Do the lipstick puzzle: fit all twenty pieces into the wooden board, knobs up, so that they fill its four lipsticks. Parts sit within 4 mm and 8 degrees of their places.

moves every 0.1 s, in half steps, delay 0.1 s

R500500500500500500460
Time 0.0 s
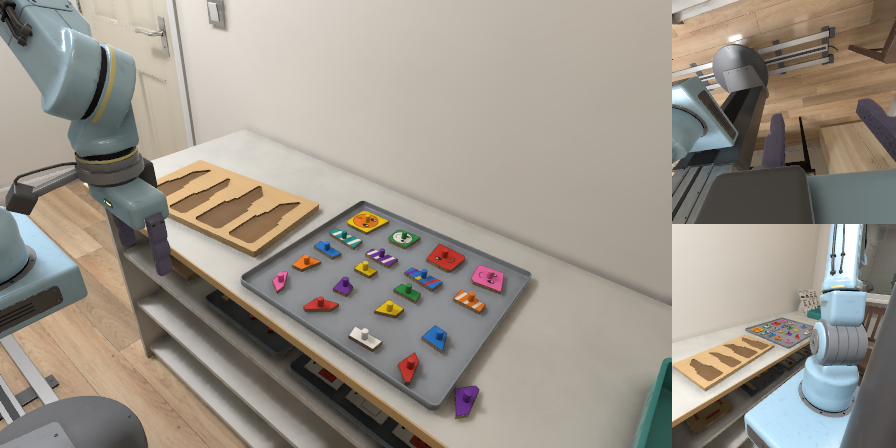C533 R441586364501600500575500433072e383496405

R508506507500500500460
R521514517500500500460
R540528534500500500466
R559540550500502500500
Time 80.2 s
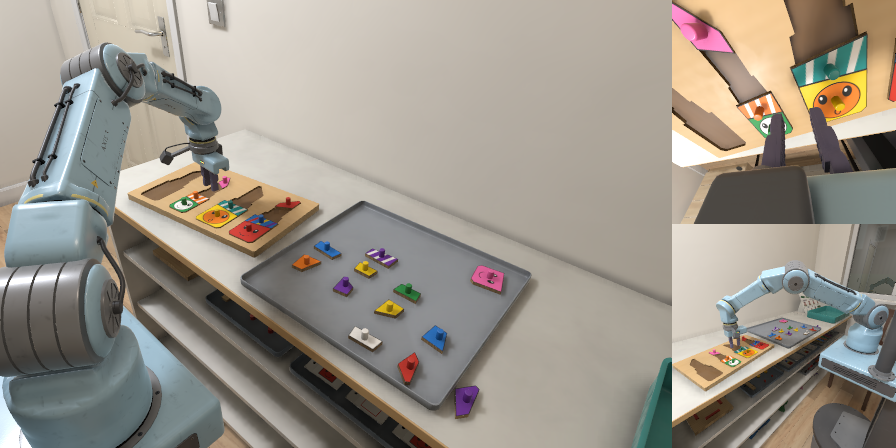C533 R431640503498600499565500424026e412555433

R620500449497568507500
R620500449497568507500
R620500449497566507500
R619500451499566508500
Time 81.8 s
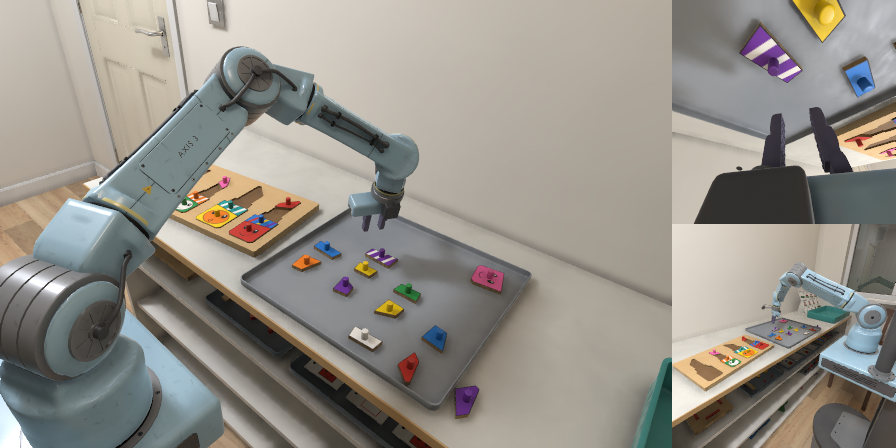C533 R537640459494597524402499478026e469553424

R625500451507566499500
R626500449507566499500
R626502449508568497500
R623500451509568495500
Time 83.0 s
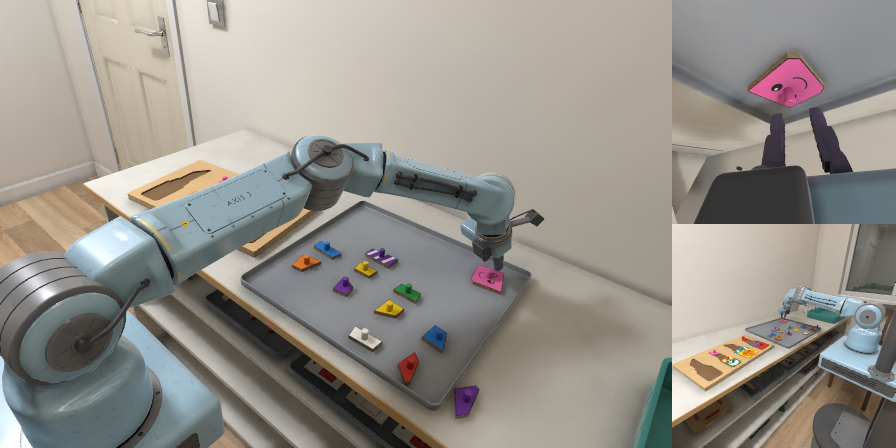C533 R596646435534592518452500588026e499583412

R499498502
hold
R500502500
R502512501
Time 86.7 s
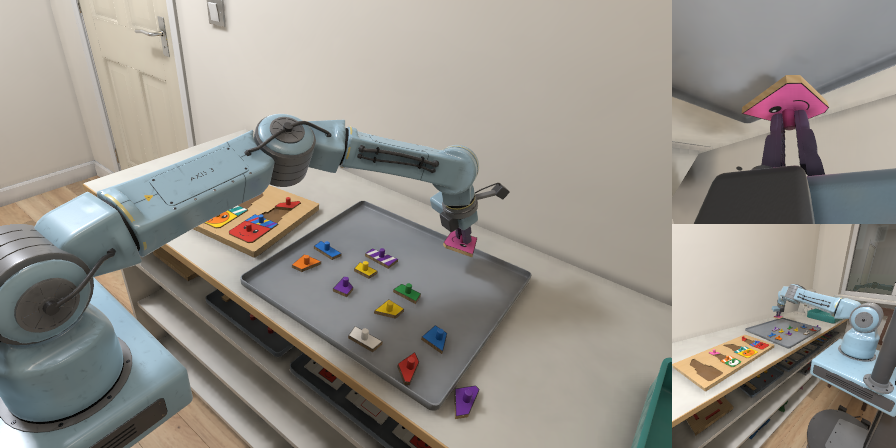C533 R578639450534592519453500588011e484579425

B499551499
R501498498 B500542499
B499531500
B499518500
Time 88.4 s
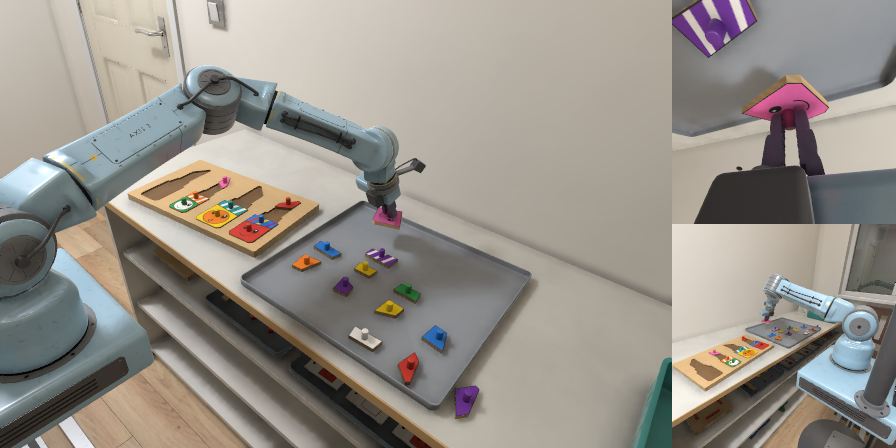C533 R539639472530592526434500575011e447566452

R372498539499468502500
R375498538497468501500
R375500538498470499500
R375500538498470499500
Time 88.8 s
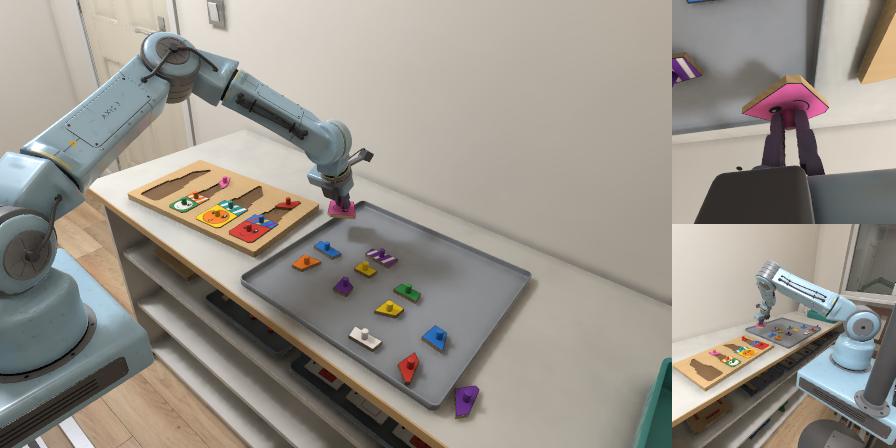C533 R512639481523592531418501558011e428555458

R375500538499470502500e418464506
R375500538499470502500
R372500539498468499500
R375498538498468499500
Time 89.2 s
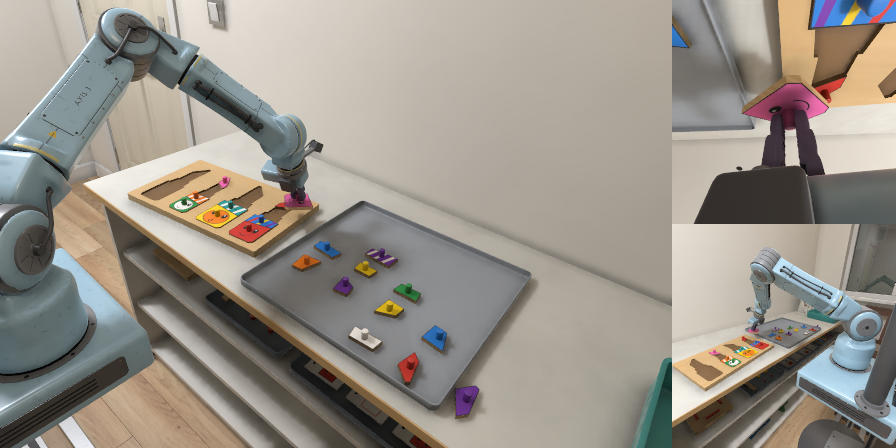C533 R484639489515592535408501538011e410546459

R377500537498470499500
R376502536498470499500e421482492
R373500537498470499500e422486490
R373500537498470499500e425486487
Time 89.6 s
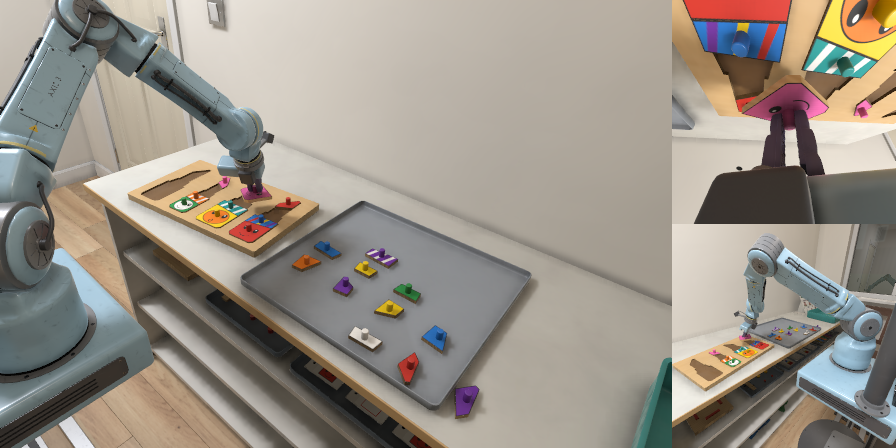C533 R457639497508593536401503515011e393540457

R373500537498470499500e429488484
R376500536498470499500e431492485
R376500536498468499500e433496484
R376500536498468499500e436500483
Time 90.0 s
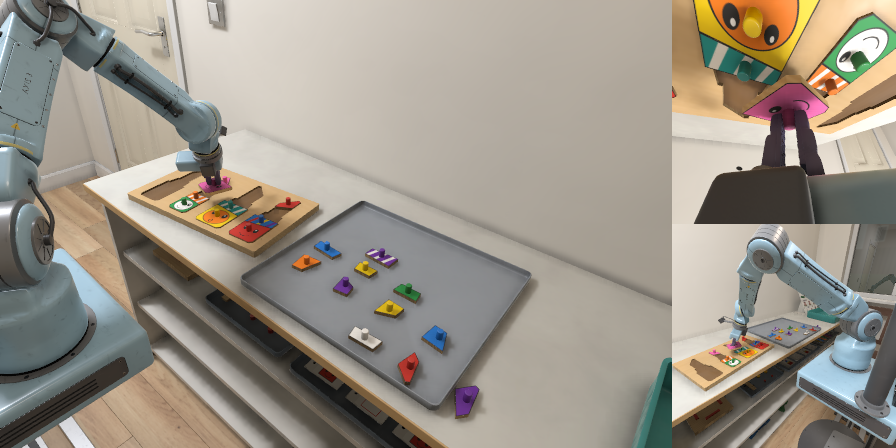C533 R429639506501593536400504492011e377538454

R376500536498470499500e438504484
R380502536498470499500
R393510530498470499500
R425522521498474499500
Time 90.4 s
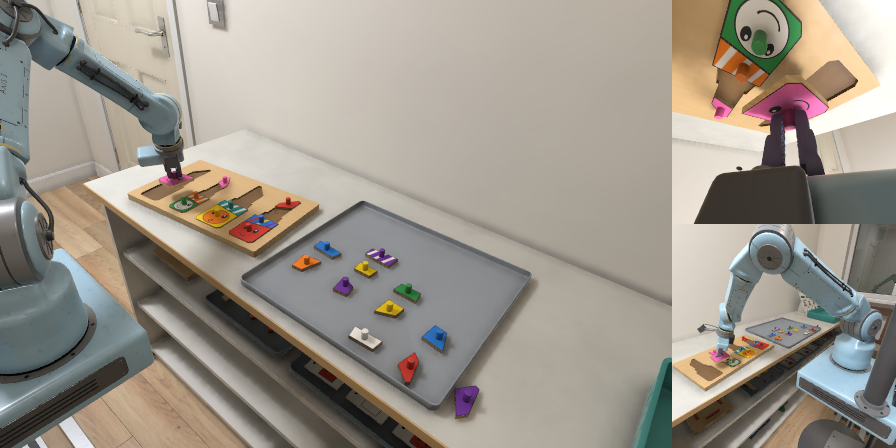C533 R402639514493594534405504469011e363539451

R452532513498480499500
R478530506500488500500
R493524501
R500512500
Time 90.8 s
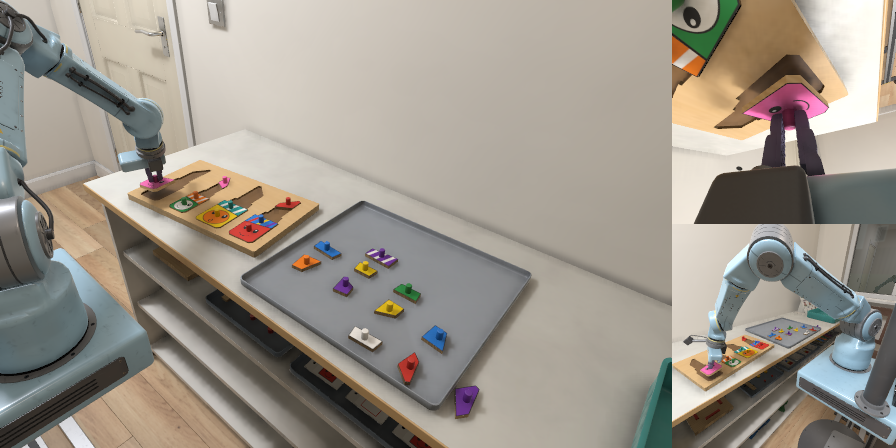C533 R390645517489594532411505455011e359543452

R500504500
hold
hold
R500502500
R502508501498500499500
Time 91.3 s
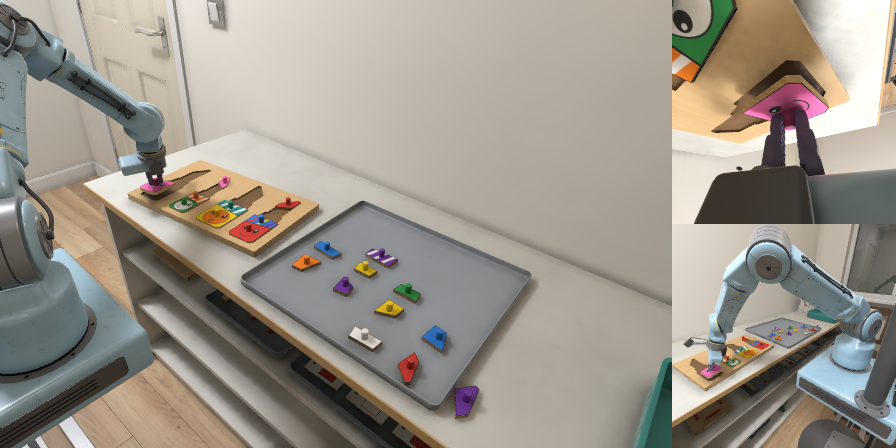C533 R390646517489594532411504455011e360544453

R502512501
R501512498
R501510498
R500510500
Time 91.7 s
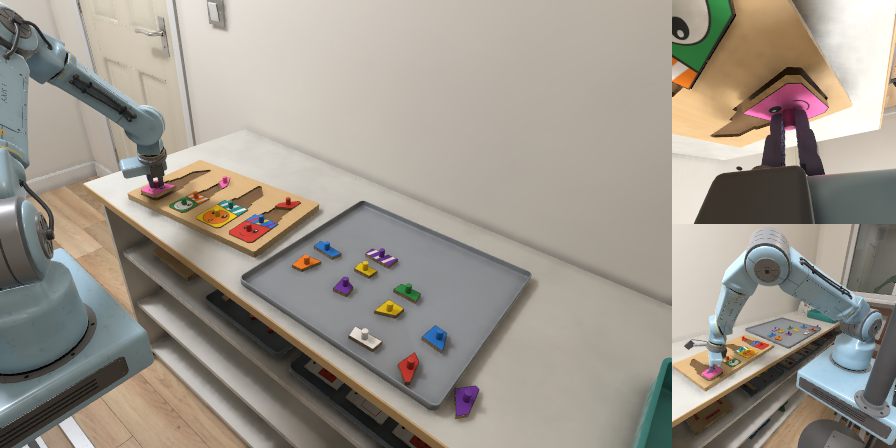C533 R390649517489594531411504455011e360545453

R499508502
R497504503
R497504501503500503500
R499508497505500509500
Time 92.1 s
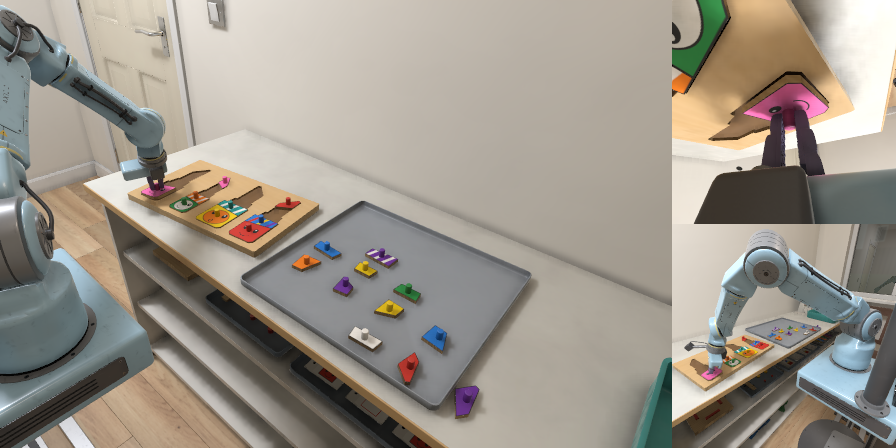C533 R390650517489594531411504455011e360546454

R501508496506502511500
hold
R501504498502500501500
hold
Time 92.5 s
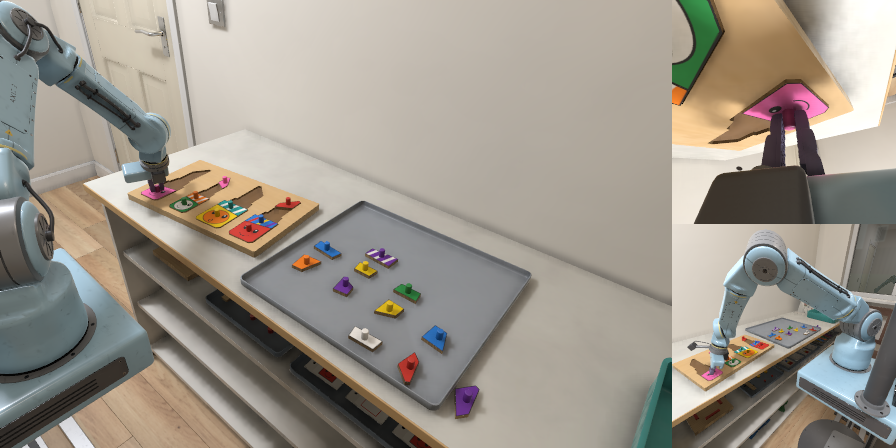C533 R390651517483592535410501456011e363545455

hold
R502504501500498500515
hold
R504504501498500499500
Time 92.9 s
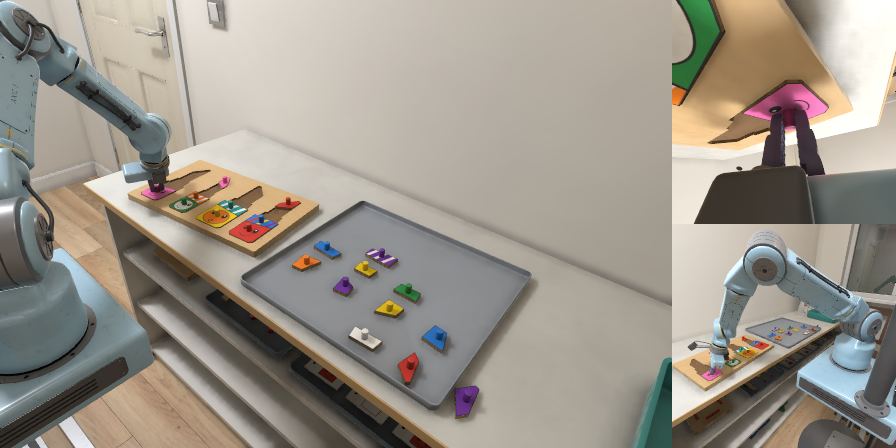C533 R391651517483592535411500455014e364545455

hold
hold
hold
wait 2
R501472503
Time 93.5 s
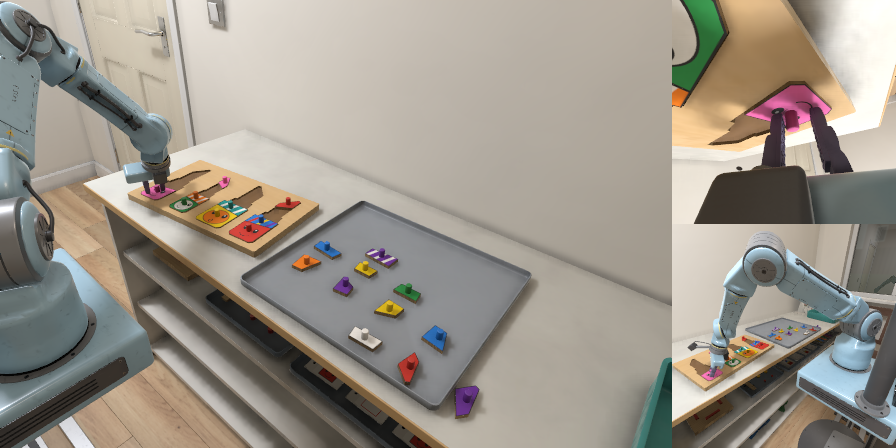C533 R391652517483592534411500455026e364546455

R507446499e496466479
R529444475498506499500
R557458450496512499500
R581476427494516498500
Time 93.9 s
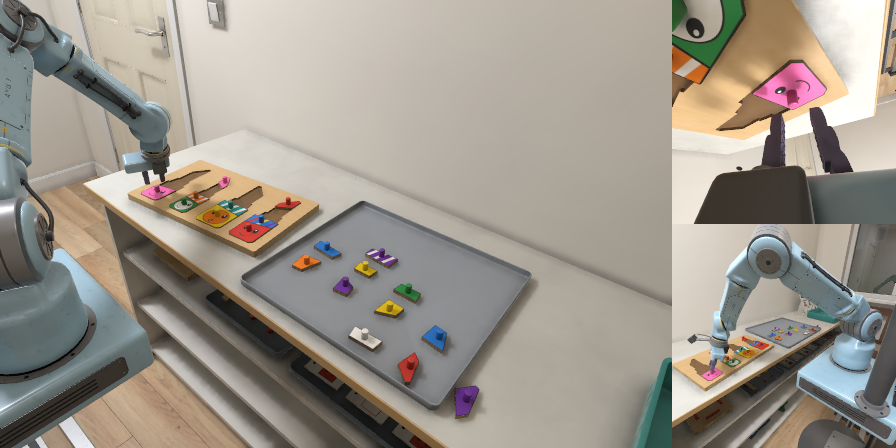C533 R393643515484593534410500457026e364540452

R593492412493520497500
R599500408493522497500e541476495
R599500408493522497500
R597500409493522497500
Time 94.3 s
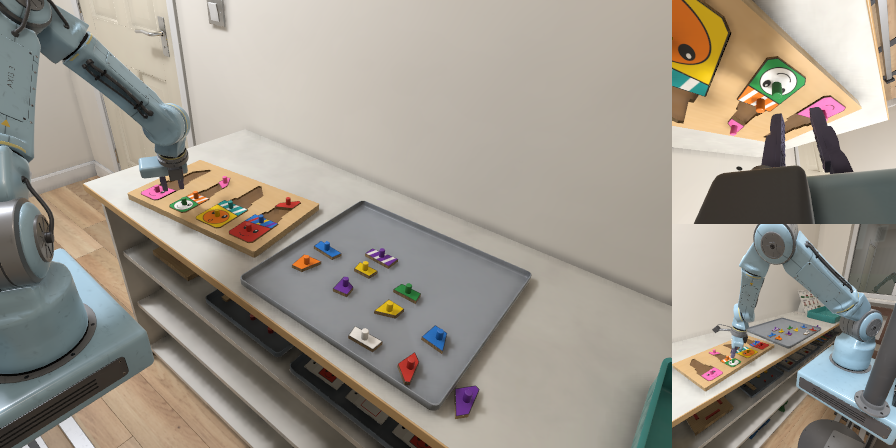C533 R413640497490594532405500470026e373532449

R600502406492524499500
R597502408492522499500
R598500406492522499500
R598500406492522499500e568500503
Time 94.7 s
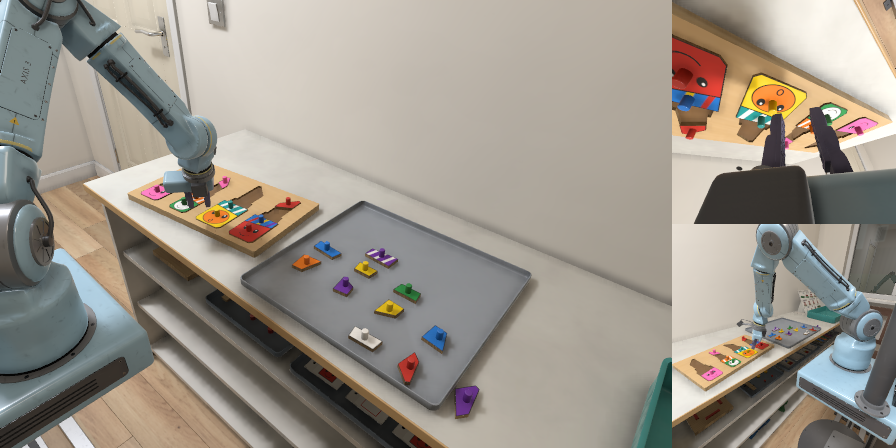C533 R434640477496596528401500486026e386529449

R597500408491522501500e569506504
R599502408489522500500
R597500408491522501500
R597500408491522501500
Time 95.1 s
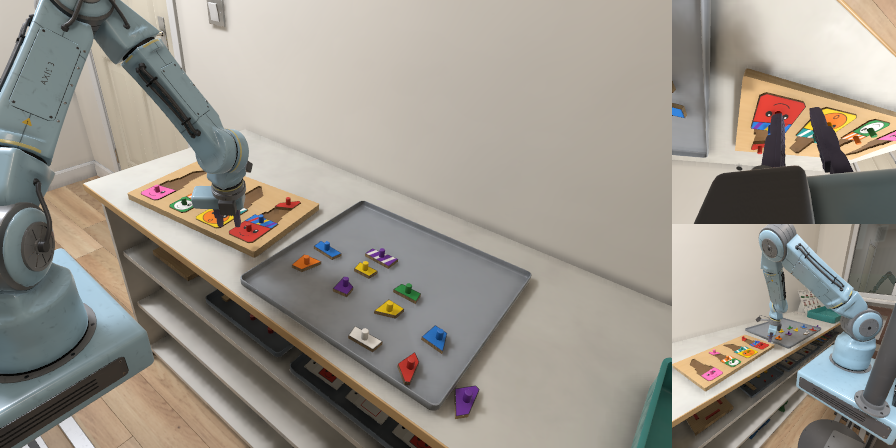C533 R456640456501598522400500503026e402529449

R597500408492522499500
R597502408491524501500
R598500406493524501500
R597500408493522501500e589526482
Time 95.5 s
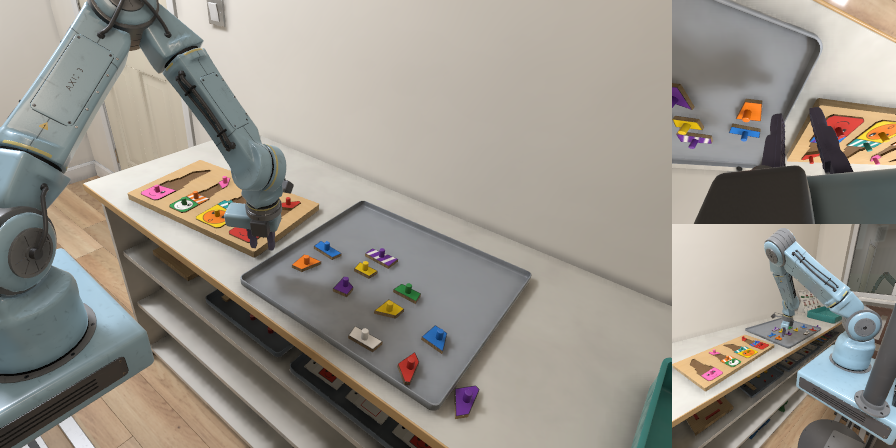C533 R477641436503599515402500520026e421532447

R596500407493522501500e587532481
R595500409492522503500
R596500407492522503500
R597500408492522503500
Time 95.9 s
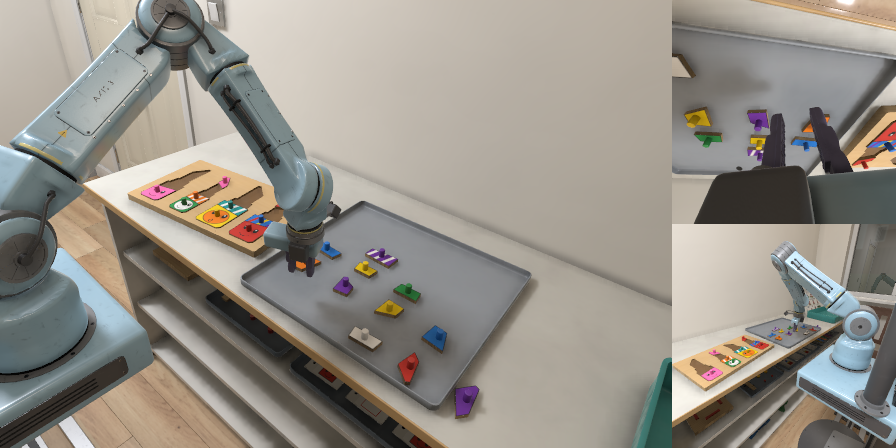C533 R498641416503599510407500536026e441538442

R593502412492522503500
R584510419492522503500
R568520432493520501500
R544528455495518502500
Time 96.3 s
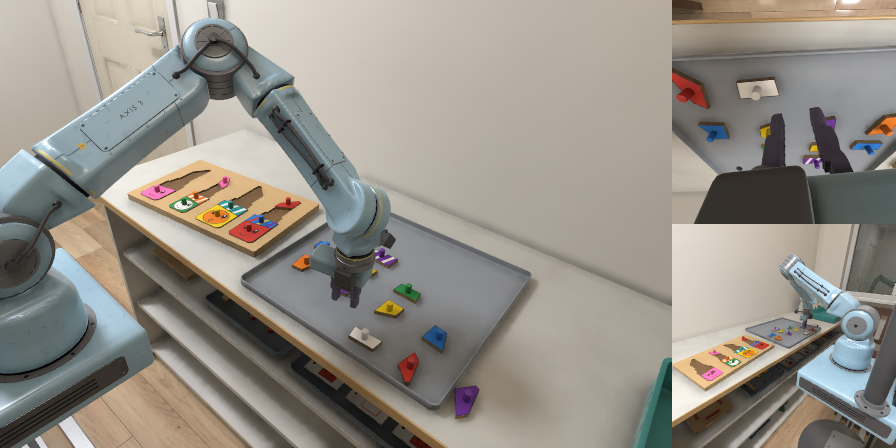C533 R518641396501600503414499551026e460547433

R522532477495514502500
R509520495497508501500
R503506499
hold
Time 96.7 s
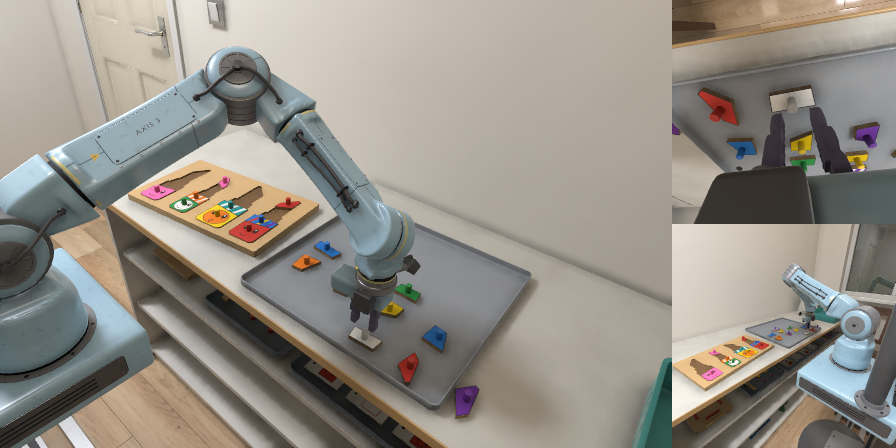C533 R524647390499600500420500560026e467555430

hold
R500514504
R500526504e503524508
R501530503
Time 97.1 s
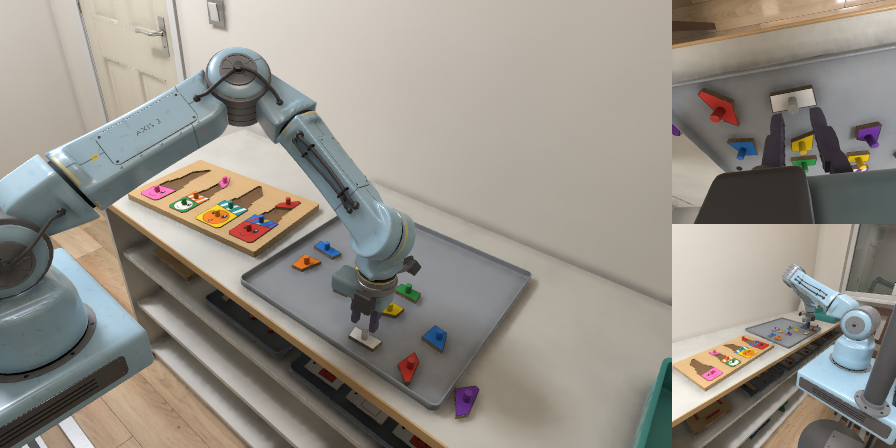C533 R524648390500600500420500560026e467556430

R499526502500500500495
R497520501
R497514503
R497508503
